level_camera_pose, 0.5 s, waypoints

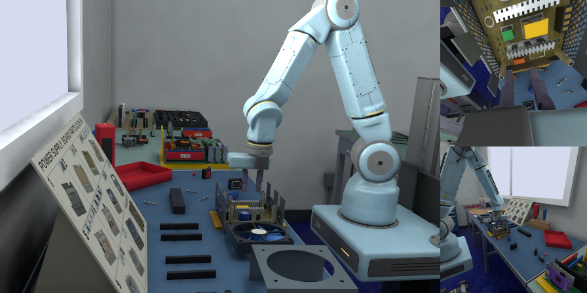R 112 338 1079, -1 100 0, -99 -1 -14, 25. Base. Camera 411, 1 21 98, 100 -6 0
R528584520499600500401499486025 B500500500

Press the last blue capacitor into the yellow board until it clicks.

R527579520499600502400499501030
